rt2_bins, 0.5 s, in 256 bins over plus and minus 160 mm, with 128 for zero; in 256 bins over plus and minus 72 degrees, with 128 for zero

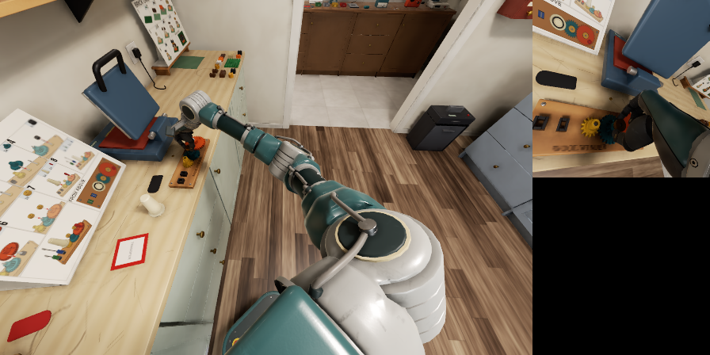R 706 -176 66, -1 0 -100, 93 37 -1, 9, tips 14 30 123, 16 64 125, 7 44 70, -10 40 62, -21 39 56. Base. Camera 110 -53 574, 45 -40 -80, -66 -75 0

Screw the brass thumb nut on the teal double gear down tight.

0 128 129 128 128 129 33 255 129 134 125 129 121 125 128 128 124 128 128 126 127 128 126 128 128 128
